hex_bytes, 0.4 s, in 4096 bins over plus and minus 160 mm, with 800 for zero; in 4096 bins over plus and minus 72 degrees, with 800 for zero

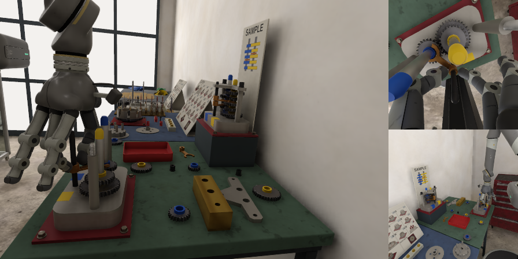R -233 196 447, -1 100 -3, -28 -3 -96, 20, tips 0 -23 175, 30 96 176, 0 20 178, -30 102 174. Base. Camera 300, 2 25 97, 100 -8 0

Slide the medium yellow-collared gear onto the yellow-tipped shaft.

7FC8145B7800800800B0C80076080C80092F7408008B080C8008E774F800800800
